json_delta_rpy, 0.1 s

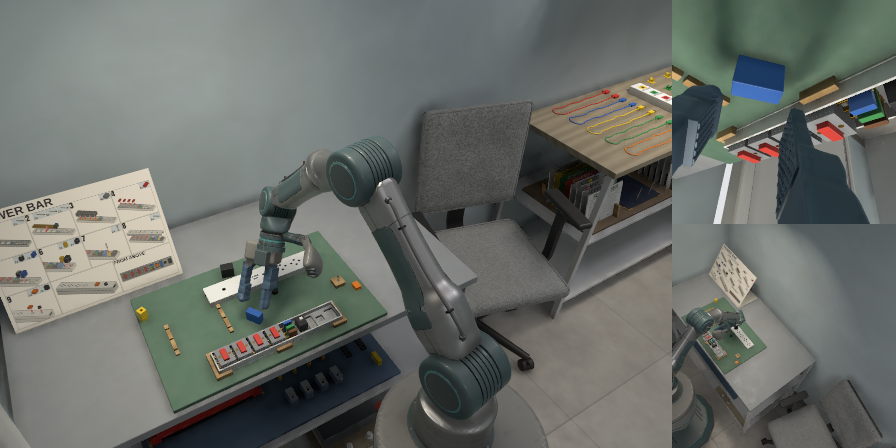R 522 151 877, -36 45 -82, -87 -48 12, 45. Base. Camera -285 532 1862, 62 -46 -64, -59 -81 1

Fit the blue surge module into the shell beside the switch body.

{"arm": {"position": {"x": -1.5, "y": 2.3, "z": -0.6}, "rotation": {"roll": -6.5, "pitch": -3.6, "yaw": 0.4}}}
